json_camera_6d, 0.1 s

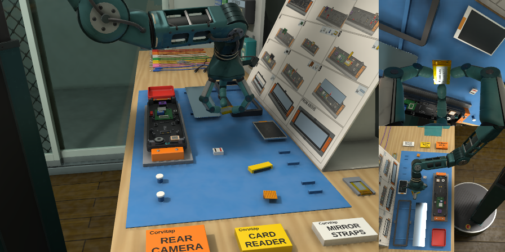R 93 -38 861, 3 91 41, 0 41 -91, 36, tips 0 -28 137, 24 14 137, -20 12 135. Base. Camera 370, -2 -91 -41
{"arm": {"position": [0.093, -0.038, 0.861], "rotation": [1.000, -0.029, -0.011, 0.002, 0.406, -0.914], "gripper": 0.036, "thumb": [0.000, -0.028, 0.137], "index": [0.024, 0.014, 0.137], "middle": [-0.020, 0.012, 0.135]}, "base": [0.000, 0.000, 0.000]}

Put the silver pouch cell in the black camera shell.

{"arm": {"position": [0.084, -0.041, 0.858], "rotation": [0.962, -0.145, 0.230, 0.269, 0.388, -0.882], "gripper": 0.021, "thumb": [0.000, -0.021, 0.133], "index": [0.016, 0.008, 0.132], "middle": [-0.015, 0.009, 0.133]}, "base": [0.000, 0.000, 0.000]}
